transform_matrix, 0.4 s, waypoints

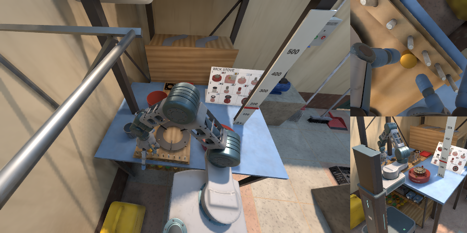R 298 373 59, 0 0 -100, -1 100 0, 40, tips 0 -30 158, 124 0 138, 0 29 158, -124 0 138. Base. Head 7 53. Camera 14 172 794, 60 7 -79, 12 -99 0
matrix: -1.000 -0.005 -0.004 0.298 -0.005 1.000 -0.003 0.373 0.004 -0.003 -1.000 0.059; gripper: 0.040; thumb: 0.000 -0.030 0.158; index: 0.124 0.000 0.138; middle: 0.000 0.029 0.158; ring: -0.124 0.000 0.138
base: 0.000 0.000 0.000
head: 0.121 0.919

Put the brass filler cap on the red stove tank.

matrix: -1.000 -0.005 -0.004 0.299 -0.005 1.000 -0.002 0.373 0.004 -0.002 -1.000 0.048; gripper: 0.042; thumb: 0.000 -0.029 0.157; middle: 0.000 0.030 0.157
base: 0.000 0.000 -0.001
